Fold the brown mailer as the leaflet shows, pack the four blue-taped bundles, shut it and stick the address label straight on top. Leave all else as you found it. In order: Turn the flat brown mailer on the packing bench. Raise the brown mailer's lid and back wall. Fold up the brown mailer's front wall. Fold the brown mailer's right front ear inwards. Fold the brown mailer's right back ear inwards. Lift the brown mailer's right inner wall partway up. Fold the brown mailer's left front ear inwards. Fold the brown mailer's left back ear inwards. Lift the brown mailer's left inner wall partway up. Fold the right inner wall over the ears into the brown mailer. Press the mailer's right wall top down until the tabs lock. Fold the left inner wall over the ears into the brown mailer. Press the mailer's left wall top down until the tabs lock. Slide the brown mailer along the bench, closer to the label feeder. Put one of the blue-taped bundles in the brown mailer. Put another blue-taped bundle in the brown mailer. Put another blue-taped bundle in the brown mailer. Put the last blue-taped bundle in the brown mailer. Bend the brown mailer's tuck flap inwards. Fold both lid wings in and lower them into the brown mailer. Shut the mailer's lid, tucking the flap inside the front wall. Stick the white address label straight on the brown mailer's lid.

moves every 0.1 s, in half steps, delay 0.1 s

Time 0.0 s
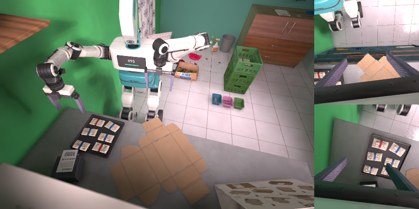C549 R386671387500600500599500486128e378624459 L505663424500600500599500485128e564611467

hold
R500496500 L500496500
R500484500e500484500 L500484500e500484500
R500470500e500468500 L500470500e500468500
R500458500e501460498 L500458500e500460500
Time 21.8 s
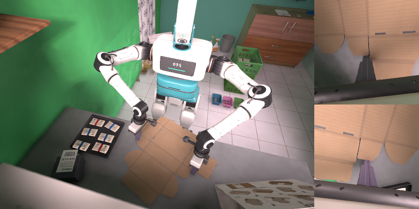C549 R473718369488599492451487414000e434617421 L552718322496598480549519585000e615621370

R495502483500482500500 L525502543505482497500
R497502485498482499500 L522502540506482499500e521502506
R498502486497484500500 L518502535504484498500e522514505
R500502487499486502500 L515502532504486498500
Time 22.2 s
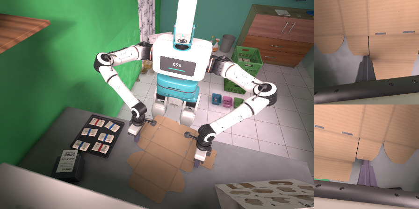C549 R472718366489599490464487408000e433618422 L558718331500598482537516591000e621621372

R501502488500488500500 L515502530504488498500
R501502488500490500500 L513502526503490500500
R501502493500494500500 L506502515503494500500
R502502497
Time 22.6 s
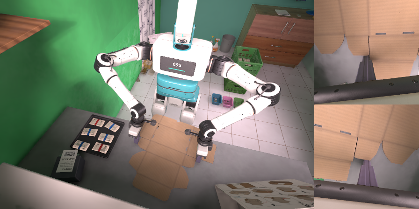C549 R472718364489599489473487405000e434619421 L561718337502599484529515595000e623621373

L500502500
hold
R501502496
R492502484507504498500
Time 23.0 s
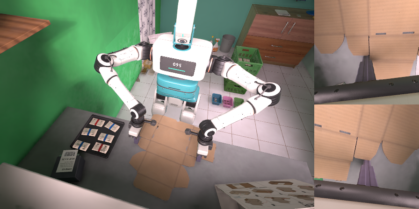C549 R472718363490599489473487405000e434619421 L561718338503599485529514595000e623621373

R486502469515508494500
R493502464518510494500
R504502465517510495500
R516502464515508494500
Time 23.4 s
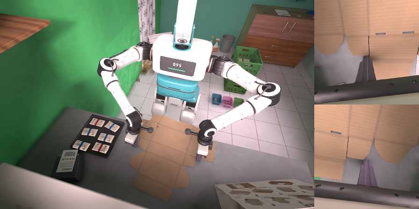C549 R471718356493600503466500406000e440625416 L561718338503599485529514595000e623621373

R521500463512508494500
R513500467507502498500
R504502470503494500500
R496502469500492500500
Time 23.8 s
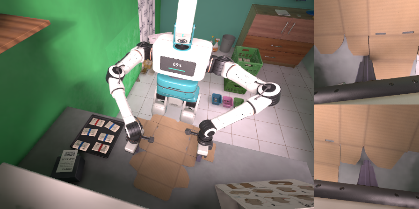C549 R473718350496599510466508407000e450630410 L561718338503599485529514595000e623621373

R495502468497492500500
R496502469497492500500
R495502471497492500500
R498502480
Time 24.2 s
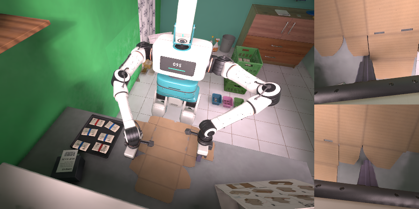C549 R473718343496599510471508405000e456634407 L561718338503599485529514595000e623621373

hold
hold
R489476504490500490500 L493478515502500501500
R477454513481500479500 L487456536505500504500
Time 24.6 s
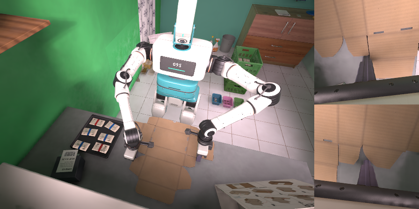C549 R472716343498600507472506404000e453632409 L560717339502599486529513595000e624620373

R466452524472502468500 L476462560507500508500
R464466530469502458500 L470488580510500510500
R459472529466502456500 L468500589513500513500
R460474527465502454500 L468500589513502513500
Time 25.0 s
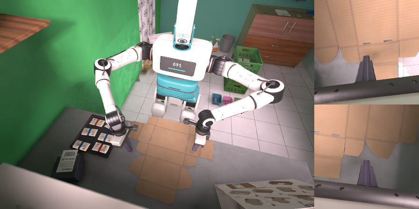C549 R464708348526595483471491405000e423628429 L554712355495600492528509596000e627619375

R468478521466500453500 L468498589513502510500e502498501
R475486506469500452500e449554584 L468498589513502510500e496498499
R491502480474498452500 L468500589513500513500e500500500
R504512457478498450500 L468500589513500513500
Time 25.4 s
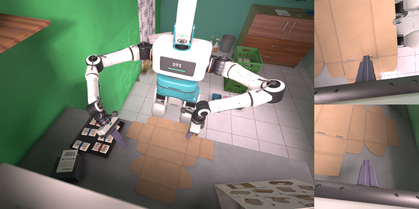C549 R459705349557573463465480408000e411640447 L547711375486599501528503596000e627619375

R511520447480496448500 L469500588513502510500
R513520449480496451500 L469500585513502510500
R510514467486498469500 L471502582511500511500
R504504488493500489500 L473504576511500511500
